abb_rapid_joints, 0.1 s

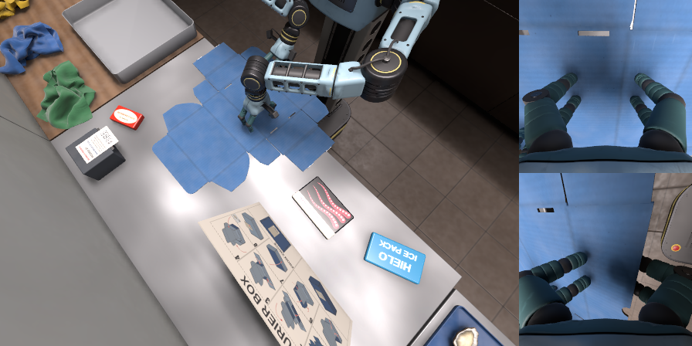R joints 101 11 -122 133 -127 79 131, 329 -26 810, 48 0 -88, -88 0 -48, 41, tips 19 -29 113, 19 28 113, -19 28 113, -19 -28 113. L joints 89 26 -100 84 -90 80 59, 510 90 836, 0 0 -100, 100 0 0, 76, tips 19 47 131, 19 -46 130, -19 -46 130, -19 46 131. Torso joints 629. Base. Camera 790 436 1577, -19 -24 -95, -74 67 -2
T_ROB_R: MoveAbsJ [101.1,10.7,-121.6,132.9,-126.8,78.5,131.1], vmax, fine, tool0;
T_ROB_R: g_MoveTo 40.8;
T_ROB_R: Set_thumb [18.5,-28.7,112.9];
T_ROB_R: Set_index [18.6,28.3,113.1];
T_ROB_R: Set_middle [-18.6,28.3,113.1];
T_ROB_R: Set_ring [-18.6,-28.2,113.1];
T_ROB_L: MoveAbsJ [89.4,25.8,-99.9,84.2,-89.6,79.7,58.7], vmax, fine, tool0;
T_ROB_L: g_MoveTo 76.1;
T_ROB_L: Set_thumb [18.7,46.8,130.8];
T_ROB_L: Set_index [18.6,-45.6,130.4];
T_ROB_L: Set_middle [-18.6,-45.7,130.4];
T_ROB_L: Set_ring [-18.6,46.2,130.8];
Set_torso [629.0];
Set_base [0.0,0.0,0.0];

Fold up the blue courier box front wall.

T_ROB_R: MoveAbsJ [105.5,16.9,-116.4,130.2,-113.2,73.0,118.3], vmax, fine, tool0;
T_ROB_R: g_MoveTo 41.0;
T_ROB_R: Set_thumb [18.5,-28.4,113.0];
T_ROB_R: Set_index [18.6,28.5,113.2];
T_ROB_R: Set_middle [-18.6,28.5,113.2];
T_ROB_R: Set_ring [-18.6,-28.5,113.2];
T_ROB_L: MoveAbsJ [88.6,25.4,-100.5,83.6,-90.1,78.9,58.7], vmax, fine, tool0;
T_ROB_L: g_MoveTo 76.0;
T_ROB_L: Set_thumb [18.7,46.1,130.5];
T_ROB_L: Set_index [18.6,-46.4,130.8];
T_ROB_L: Set_middle [-18.6,-46.4,130.8];
T_ROB_L: Set_ring [-18.6,46.5,130.7];
Set_torso [627.9];
